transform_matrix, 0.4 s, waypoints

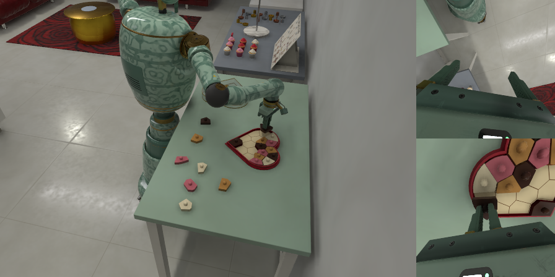R 176 -580 932, -1 1 -100, -100 -5 1, 13. L 335 299 1220, 0 0 -100, 0 100 0, 110. Base. Camera -805 -1167 1842, 53 52 -67, 71 -70 1
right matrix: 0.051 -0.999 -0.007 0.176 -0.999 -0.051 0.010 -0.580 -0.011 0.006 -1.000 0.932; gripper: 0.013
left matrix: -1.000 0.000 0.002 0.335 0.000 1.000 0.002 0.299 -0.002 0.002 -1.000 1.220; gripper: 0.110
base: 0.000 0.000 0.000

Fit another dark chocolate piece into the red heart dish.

right matrix: 0.058 -0.998 -0.007 0.174 -0.998 -0.058 0.009 -0.581 -0.009 0.007 -1.000 0.928; gripper: 0.000
left matrix: -1.000 0.000 0.002 0.334 0.000 1.000 0.001 0.300 -0.002 0.001 -1.000 1.220
